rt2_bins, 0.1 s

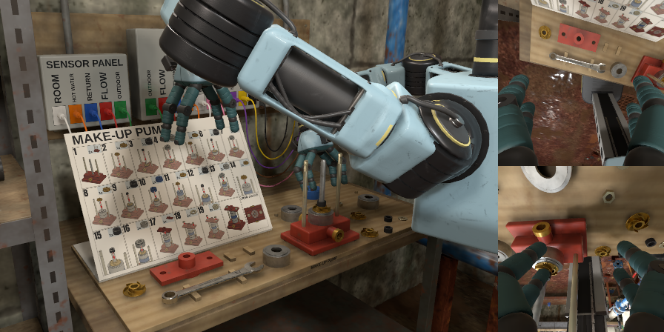R 421 -136 121, -39 13 -91, -30 -95 -1, 77, tips 18 -45 130, 19 48 131, -19 48 131, -19 -48 131. L 454 233 307, 0 0 -100, 0 -100 0, 112, tips 19 66 131, 19 -66 131, -19 -66 131, -19 66 131. Base. Camera -110 757 464, 63 -73 -28, -76 -65 0

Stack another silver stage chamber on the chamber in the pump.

0 127 109 125 130 131 127 131 128 133 123 128 123 122 128 124 122 128 133 122 128 128 128 128 128 128 0 128 128 128 128 128 128 128 128 128 128 128 128 128 128 128
